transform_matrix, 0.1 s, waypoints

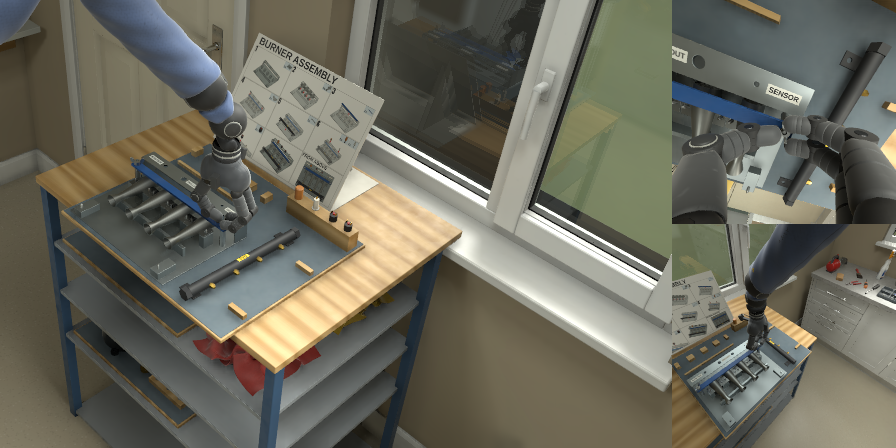R 343 -908 981, 0 1 -100, -51 -86 -1, 2, tips 0 -15 158, 15 9 159, -15 12 160. Base. Camera -1074 -880 2131, 77 -15 -62, -10 -99 12
matrix: 0.863 -0.505 0.003 0.343 -0.505 -0.863 0.007 -0.908 0.000 -0.007 -1.000 0.981; gripper: 0.002; thumb: 0.000 -0.015 0.158; index: 0.015 0.009 0.159; middle: -0.015 0.012 0.160
base: 0.000 0.000 0.000

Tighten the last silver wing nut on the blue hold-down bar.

matrix: 0.694 -0.720 0.003 0.343 -0.720 -0.694 0.005 -0.908 -0.001 -0.005 -1.000 0.982; gripper: 0.000; thumb: 0.000 0.002 0.146; index: 0.015 -0.004 0.152; middle: -0.015 -0.003 0.151
